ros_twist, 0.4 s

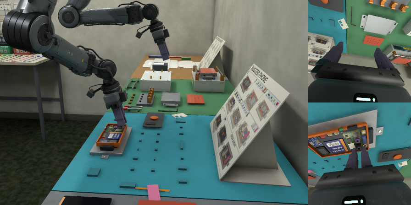R 125 -99 57, 27 0 -96, 1 100 0, 15. L 276 248 256, 34 0 -94, 0 100 0, 94. Base. Camera 313 -1079 458, -6 95 -31, 100 7 1

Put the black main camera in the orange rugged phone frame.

right_twist: {linear: {x: 0.000, y: -0.001, z: -0.016}, angular: {x: 0.00, y: 0.00, z: 0.00}}
right_gripper: {position: 0.000}
left_twist: {linear: {x: 0.000, y: 0.000, z: 0.000}, angular: {x: 0.00, y: 0.00, z: 0.00}}
left_gripper: {position: 0.094}
cmd_vel: {linear: {x: 0.000, y: 0.000}, angular: {z: 0.000}}
